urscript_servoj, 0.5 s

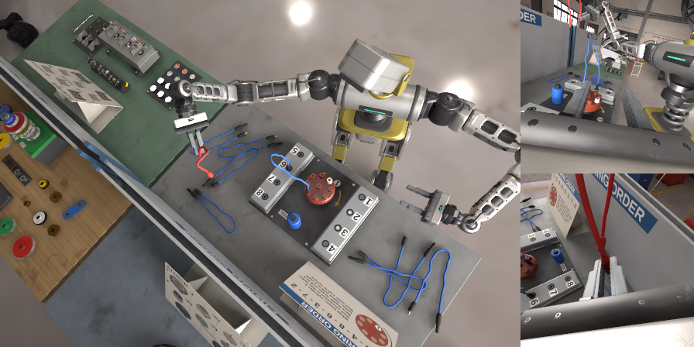R joints 81 70 -17 63 -88 103 -58, 457 -530 466, 71 42 -56, 66 -68 33, 10. L joints 102 72 -120 103 9 72 -111, 368 174 294, -17 -98 5, -98 17 0, 50. Torso joints 471. Base. Camera 815 0 1539, -29 -26 -92, -32 93 -16
servoj([1.4186, 1.2254, -0.2903, 1.0965, -1.5365, 1.7897, -1.0206]) # right
rq_move(231) # right
servoj([1.7764, 1.2544, -2.0895, 1.8014, 0.1613, 1.2520, -1.9394]) # left
rq_move(140) # left
set_torso([0.471])
set_base([0.000, 0.000, 0.0000])

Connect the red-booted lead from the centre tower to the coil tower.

rq_move(254) # right
servoj([1.7745, 1.2529, -2.0888, 1.8002, 0.1623, 1.2514, -1.9406]) # left
set_base([0.000, 0.000, -0.2396])
